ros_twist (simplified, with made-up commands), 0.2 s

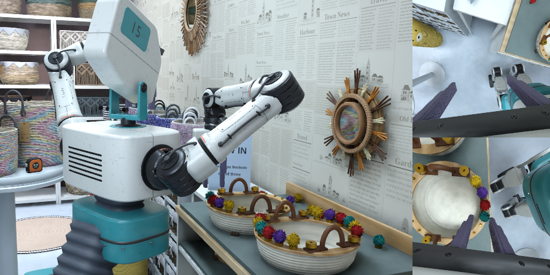R 314 -97 943, 0 0 -100, -81 59 0, 40. L 326 296 1156, 0 0 -100, 0 -100 0, 128. Base. Camera -646 -1027 1274, 70 70 -14, 71 -70 2

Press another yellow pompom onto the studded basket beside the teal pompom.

right_twist: {linear: {x: 0.166, y: -0.086, z: 0.165}, angular: {x: -0.09, y: 0.07, z: 1.14}}
right_gripper: {position: 0.040}
left_twist: {linear: {x: 0.000, y: 0.000, z: 0.000}, angular: {x: 0.00, y: 0.00, z: 0.00}}
left_gripper: {position: 0.128}
cmd_vel: {linear: {x: 0.000, y: 0.000}, angular: {z: 0.00}}
